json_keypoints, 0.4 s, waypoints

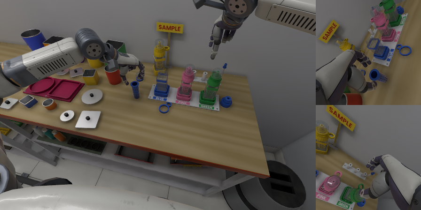R 650 -72 243, 0 0 -100, 100 -2 0, 67, tips 15 6 124, 24 87 125, 6 88 126, -10 40 66, -22 40 60. L 555 225 119, 5 -3 -100, -76 64 -5, 52, tips 15 -13 124, 24 -80 125, 7 -80 125, -10 -40 66, -21 -39 59. Base. Camera 124 17 530, 60 14 -79, 23 -97 0
{"right": {"points": [650.7, -72.5, 362.8, 606.9, -71.4, 242.9, 693.7, -72.9, 242.6], "thumb": [14.7, 5.8, 124.5], "index": [23.8, 87.4, 125.4], "middle": [6.4, 87.7, 125.8], "ring": [-9.6, 40.1, 65.8], "little": [-21.6, 39.5, 59.6]}, "left": {"points": [549.8, 228.3, 238.3, 528.1, 247.9, 116.6, 582.9, 201.7, 120.5], "thumb": [14.7, -13.2, 124.2], "index": [23.9, -80.2, 125.4], "middle": [6.6, -79.8, 125.1], "ring": [-9.8, -40.0, 65.7], "little": [-21.0, -38.8, 59.4]}, "base": [0.0, 0.0, 0.000]}

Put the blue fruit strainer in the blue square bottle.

{"right": {"points": [650.3, -71.0, 362.7, 606.5, -70.4, 242.8, 693.2, -71.7, 242.6], "thumb": [14.7, 6.3, 124.5], "index": [23.1, 86.9, 125.5], "middle": [6.5, 87.7, 125.8], "ring": [-9.6, 39.9, 65.7], "little": [-21.8, 39.7, 59.1]}, "left": {"points": [549.5, 228.7, 227.4, 530.3, 246.2, 105.8, 580.1, 204.3, 109.4], "thumb": [14.7, -18.2, 124.2], "index": [23.9, -75.2, 125.5], "middle": [6.6, -74.8, 125.1], "ring": [-9.8, -39.9, 65.7], "little": [-21.6, -38.9, 58.9]}}
